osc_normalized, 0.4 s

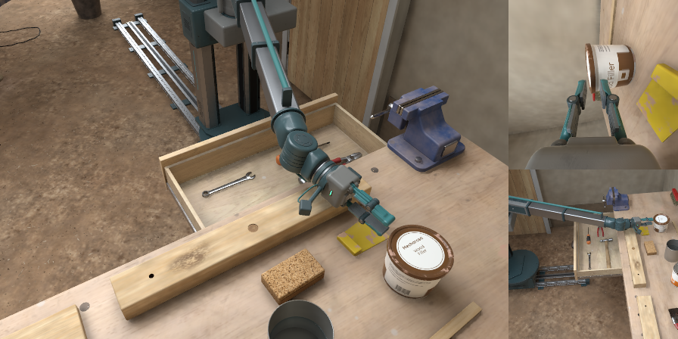R 1207 -316 252, 97 21 -15, -15 -2 -99, 22. Camera 1509 -768 879, -62 35 -70, 50 87 -1

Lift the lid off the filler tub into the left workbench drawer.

[0.070, 0.013, -0.002, 0.000, 0.000, 0.000, 0.53]
